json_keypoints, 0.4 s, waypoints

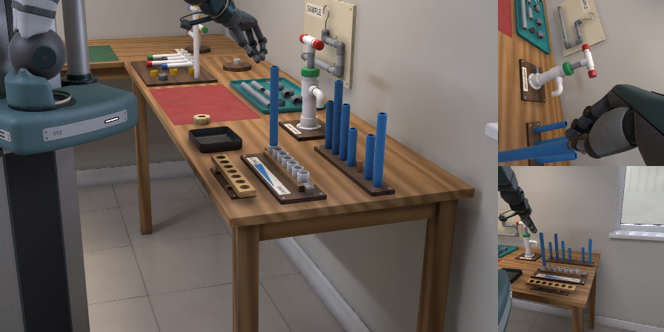R 210 507 1076, 39 22 -89, -15 97 17, 0, tips 15 43 125, 24 51 126, 6 52 125. Base. Camera 1358 -743 1408, -64 68 -34, 73 69 0
{"arm": {"points": [163.8, 480.9, 1183.1, 211.9, 497.5, 1074.0, 208.9, 517.0, 1077.4], "thumb": [15.0, 43.1, 124.5], "index": [24.3, 51.1, 125.7], "middle": [6.3, 51.9, 124.9]}, "base": [0.0, 0.0, 0.000]}

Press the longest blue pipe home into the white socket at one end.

{"arm": {"points": [179.9, 494.0, 1205.3, 212.4, 498.9, 1089.4, 212.2, 518.8, 1092.0], "thumb": [15.1, 46.2, 123.3], "index": [23.6, 48.9, 124.9], "middle": [6.2, 50.5, 124.1]}, "base": [0.1, 0.0, 0.000]}
